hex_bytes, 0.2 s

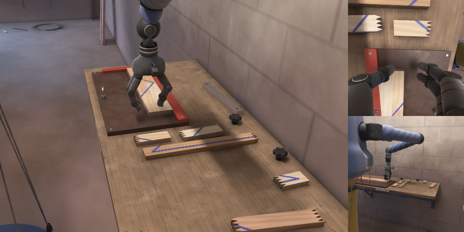R -76 566 1141, -1 100 0, -97 -1 -26, 57, tips 0 -40 177, 15 39 178, -15 39 178. Base. Camera 1475, 1 48 88, 100 -2 0

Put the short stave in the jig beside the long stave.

8807347F88017FE9B9A03800800800800800800800800800800800800
